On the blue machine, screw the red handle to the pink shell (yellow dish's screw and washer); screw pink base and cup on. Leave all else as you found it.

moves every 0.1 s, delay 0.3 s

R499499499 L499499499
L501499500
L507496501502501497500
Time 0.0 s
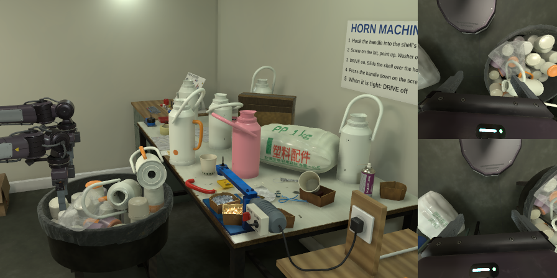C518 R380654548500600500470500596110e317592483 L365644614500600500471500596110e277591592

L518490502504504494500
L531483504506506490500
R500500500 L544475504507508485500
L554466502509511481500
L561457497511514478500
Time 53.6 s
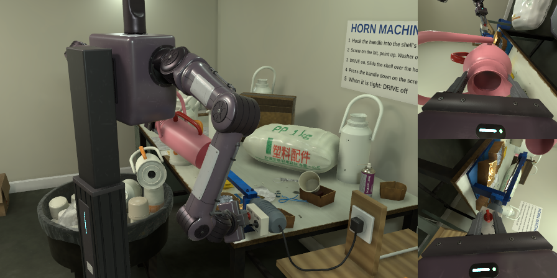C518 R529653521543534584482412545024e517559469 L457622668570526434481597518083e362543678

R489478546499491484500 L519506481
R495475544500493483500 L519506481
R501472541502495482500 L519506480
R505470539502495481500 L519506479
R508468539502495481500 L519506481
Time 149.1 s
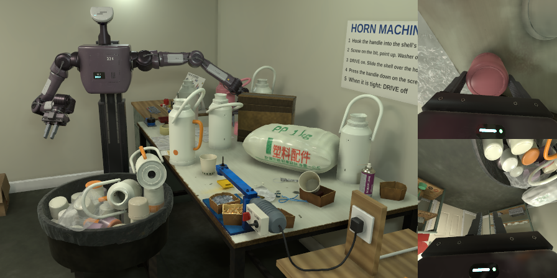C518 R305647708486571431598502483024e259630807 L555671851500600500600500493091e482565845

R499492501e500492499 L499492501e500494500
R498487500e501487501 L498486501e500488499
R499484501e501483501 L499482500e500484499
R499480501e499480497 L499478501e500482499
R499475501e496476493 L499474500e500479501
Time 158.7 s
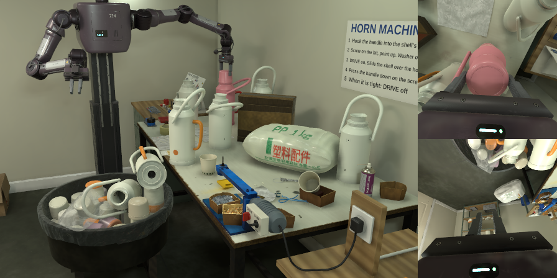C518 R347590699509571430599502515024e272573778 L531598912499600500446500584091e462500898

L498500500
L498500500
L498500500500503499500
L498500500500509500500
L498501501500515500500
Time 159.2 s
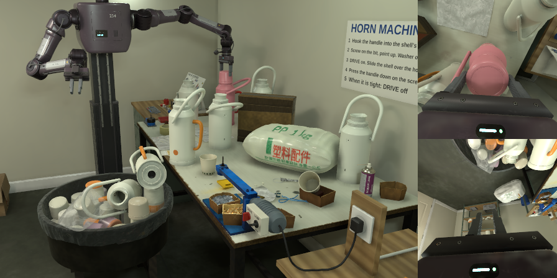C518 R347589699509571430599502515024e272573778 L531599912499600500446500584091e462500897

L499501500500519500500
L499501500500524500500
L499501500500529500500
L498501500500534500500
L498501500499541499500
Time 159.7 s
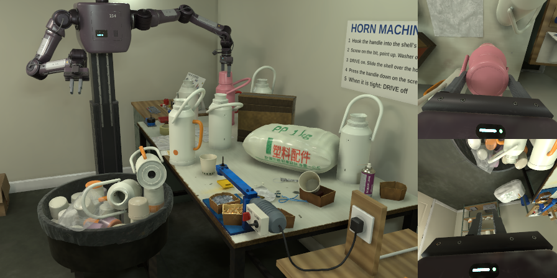C518 R347589699509571430599502515024e272573778 L531599912499600500469500595091e463500897

L498502501500545500500
L498502500500546500500
L499502500500546500500
L499502500500546500500
L499502501500546500506
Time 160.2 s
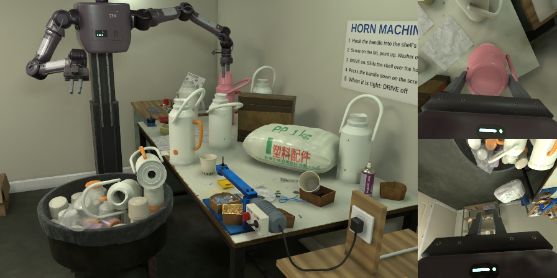C518 R347590699509571430599502515024e272573778 L531600912499600500541500591091e463496895

L499502500500546500500
L499502500500545500500
L499502500500545500500
L500502501500546500500
L500502501500546500500
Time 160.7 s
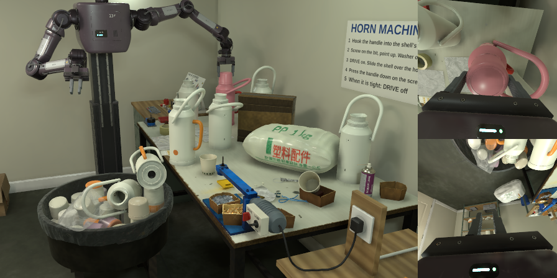C518 R347590699509571430599502515024e272573778 L531600912500600501596500527090e465492892

L499502500500546500500
L499502500500546499500
L499502500500546500500
L500502500500546500500
L499503500499546500500
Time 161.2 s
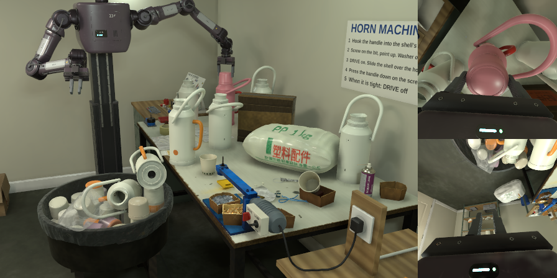C518 R347590699509571430599502515024e272573778 L531600912500600501582500443090e466489888

L499503499500546500500
L499503499500546500500
L499502500500546500500
L499502500499545500500
L499502499499545500500
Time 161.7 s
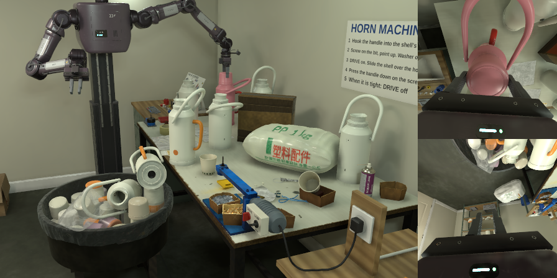C518 R347590699509571430599502515024e272573778 L531601912500600501509501400090e468487884

L499502499500546500500
L499502499500546499500
L499502500499546499500
L499503500499542500500
L498503500500533500500
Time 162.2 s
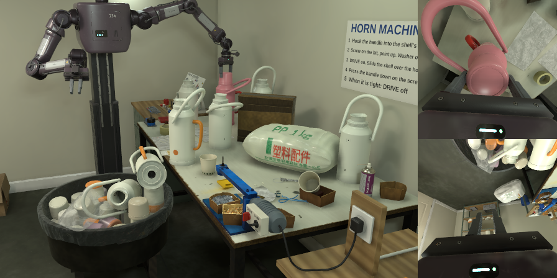C518 R347590699509571430599502515024e272573778 L531601912500600500430500429090e470487879

L498502499500522500500
hold
L498501501500502500500
L498501501499500500506
hold
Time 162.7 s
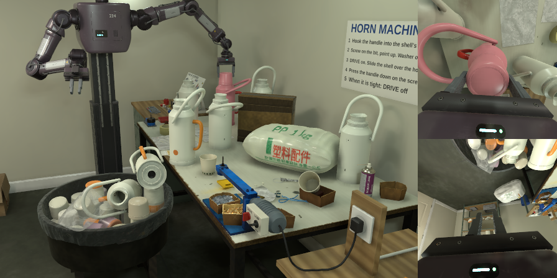C518 R347590699509571430599502515024e272573778 L531601912500600500402500482090e472489876

hold
hold
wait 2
L499502501500499500504
L499505501
L498506501
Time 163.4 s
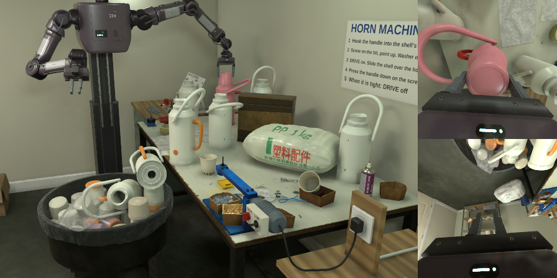C518 R347590699509571430599502515024e272573778 L531601912500600499402500483089e472489876

L498507501
L499507501500503500500
L498508501500510500500
L498507501500520500500
L498507501500530500500
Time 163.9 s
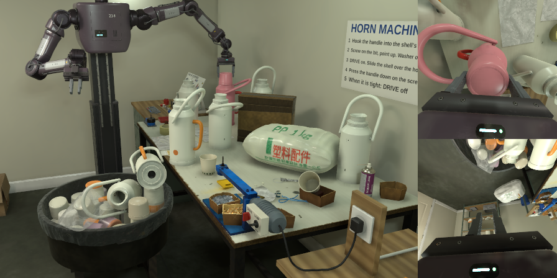C518 R347590699509571430599502515024e272573778 L531601912501600499401500483089e472490876

L498507501500536501500
L498507501500538501500
L498506501500534500500
L498505501499526500500
L498505500499517501500
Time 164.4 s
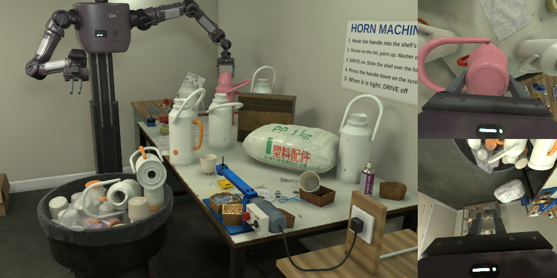C518 R347590699509571430599502515024e272573778 L531602912500600500403500526089e474492874

L498504501500508500500
hold
hold
L498501501499500499500
L498500501499499499519
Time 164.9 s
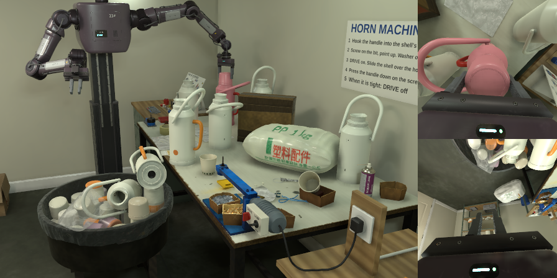C518 R347590699509571430599502515024e271573778 L531603912500600500423500564089e475494873

L499499501
hold
hold
L499499500
hold
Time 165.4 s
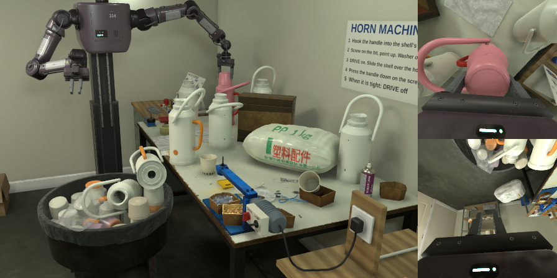C518 R347590699509571430599502515024e271573778 L531603912500600499423500564089e475494873

L499498500
L499494500500499500500
L499487501500497500500
L499476501500495500500
L497468499500492500500
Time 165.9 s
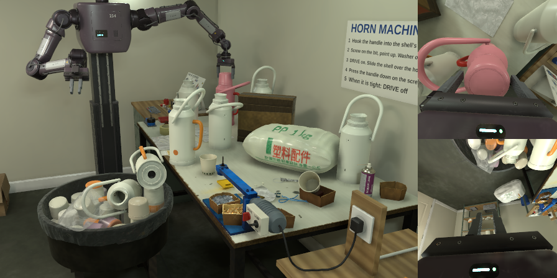C518 R347589699509571430599502515024e272573778 L531603912500600499422501563108e474494873

L489465496500489500500
L480468492499487500500
L470477487500487500500
L462486483500487500500
L459490481500486500500
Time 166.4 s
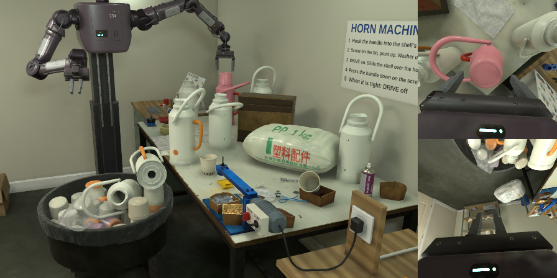C518 R347589699509571430599502515024e272573778 L528589911501600499414501551108e473484869

L459490481500486500500
L461491483500487500500
L466492486500489501500
L475495490499492501500
L485497494499495500500
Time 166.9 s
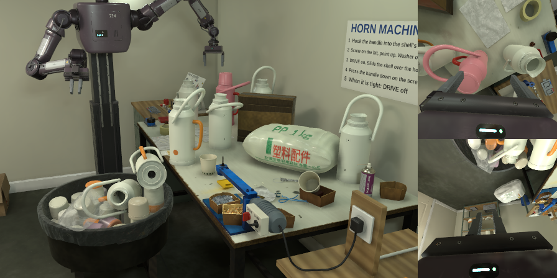C518 R347590699509571430599502515024e272573778 L508581901502600499404502527108e467467855

L493498498
L497499500
hold
hold
hold
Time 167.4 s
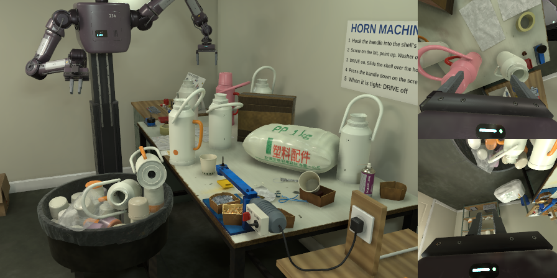C518 R347589699509571430599502515024e271572778 L499579897502600499401502516108e463461850

hold
hold
hold
hold
hold
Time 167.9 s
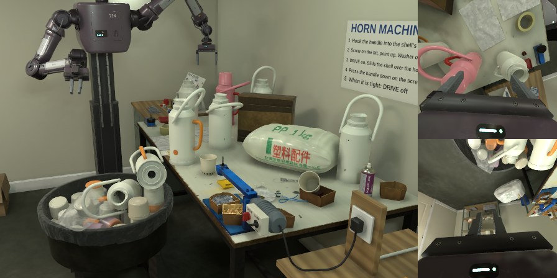C518 R347590699509571430599502515024e271573778 L499580897501600499401501516108e463461850

hold
hold
hold
hold
hold
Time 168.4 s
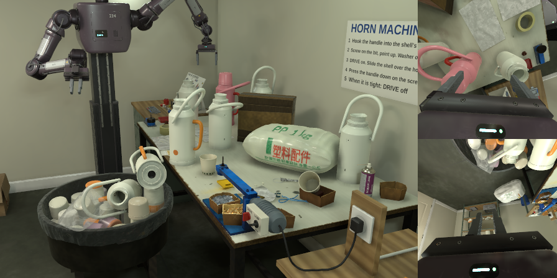C518 R347590699509571430599502515024e271573778 L499580897501600499401501516108e463461850

done
